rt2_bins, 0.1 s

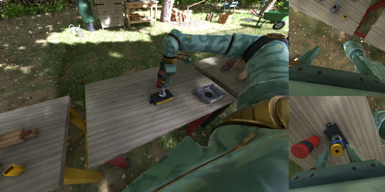R 450 -394 168, -1 0 -100, -85 52 1, 56. L 332 482 446, 0 0 -100, 0 -100 0, 110. Base. Head -34 49. Camera 154 -44 533, 54 -37 -75, -56 -83 0

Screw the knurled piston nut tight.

0 128 128 128 128 128 172 125 128 128 128 128 128 128 0 128 128 128 128 128
